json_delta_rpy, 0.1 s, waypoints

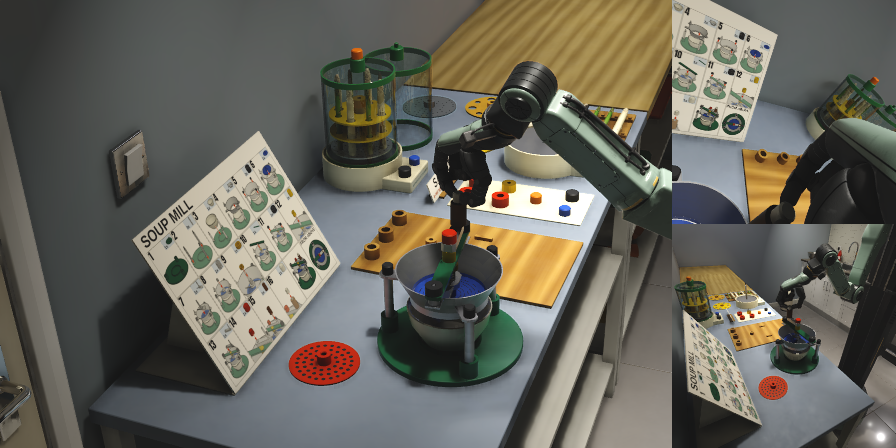R 557 64 236, 4 2 -100, 87 -50 3, 6, tips 23 37 128, 25 71 131, 8 54 76, -14 51 67. Base. Camera -66 1457 1059, 46 -74 -49, -87 -50 -6

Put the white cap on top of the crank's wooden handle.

{"arm": {"position": {"x": 0.0, "y": 0.0, "z": 4.9}, "grip": 0.08, "thumb": {"thumb_x": 0.0, "thumb_y": -2.8, "thumb_z": -0.1}, "index": {"index_x": 0.0, "index_y": 2.2, "index_z": -0.2}, "middle": {"middle_x": 0.0, "middle_y": -0.4, "middle_z": 0.2}, "ring": {"ring_x": 0.0, "ring_y": 0.0, "ring_z": -0.1}}, "base": {"forward": 0.5, "left": 0.0, "turn_left": 0.0}}
